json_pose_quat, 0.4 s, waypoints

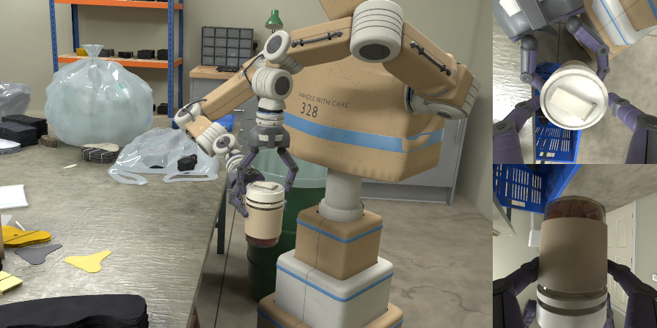R 357 37 137, 29 89 -35, -95 31 0, 74, tips 0 -48 146, 0 43 147. L 360 41 191, 0 0 -100, -81 58 0, 82, tips 0 49 146, 0 -50 146. Camera 1111 772 566, -66 -70 -29, -74 67 5
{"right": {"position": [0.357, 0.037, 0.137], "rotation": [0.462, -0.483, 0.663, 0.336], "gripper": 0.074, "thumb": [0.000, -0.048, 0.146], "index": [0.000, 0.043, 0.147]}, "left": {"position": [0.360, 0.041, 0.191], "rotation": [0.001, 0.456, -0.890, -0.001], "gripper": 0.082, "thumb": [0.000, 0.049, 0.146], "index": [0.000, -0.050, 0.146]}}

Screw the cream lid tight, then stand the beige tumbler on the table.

{"right": {"rotation": [0.466, -0.478, 0.665, 0.335], "gripper": 0.060, "thumb": [0.000, -0.017, 0.141], "index": [0.000, -0.003, 0.133]}, "left": {"position": [0.360, 0.042, 0.191], "rotation": [0.001, 0.228, -0.974, -0.002], "gripper": 0.067, "thumb": [0.000, 0.016, 0.141], "index": [0.000, -0.002, 0.135]}}
